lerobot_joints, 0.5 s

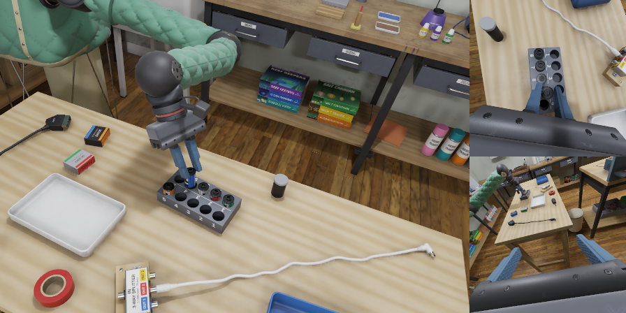R joints 112 48 -103 105 -35 37 -45, 781 -40 217, 12 87 -47, 99 -16 -5, 110. L joints 28 80 -9 97 -124 96 58, 685 826 89, 27 40 -87, 83 -56 -1, 23. Torso joints 470. Camera 1187 972 634, -72 -8 -69, -20 97 10
{"right_j1.pos": 111.7, "right_j2.pos": 47.5, "right_j3.pos": -103.0, "right_j4.pos": 105.1, "right_j5.pos": -34.8, "right_j6.pos": 37.3, "right_j7.pos": -44.8, "right_grip.pos": 100, "left_j1.pos": 28.5, "left_j2.pos": 79.5, "left_j3.pos": -8.9, "left_j4.pos": 96.6, "left_j5.pos": -123.8, "left_j6.pos": 96.3, "left_j7.pos": 58.0, "left_grip.pos": 21, "t1.pos": 470.2}

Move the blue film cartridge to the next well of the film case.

{"right_j1.pos": 111.7, "right_j2.pos": 47.4, "right_j3.pos": -103.0, "right_j4.pos": 105.0, "right_j5.pos": -34.8, "right_j6.pos": 37.4, "right_j7.pos": -44.8, "right_grip.pos": 100, "left_j1.pos": 25.9, "left_j2.pos": 81.1, "left_j3.pos": -7.8, "left_j4.pos": 97.0, "left_j5.pos": -122.2, "left_j6.pos": 94.9, "left_j7.pos": 58.8, "left_grip.pos": 12, "t1.pos": 470.1}
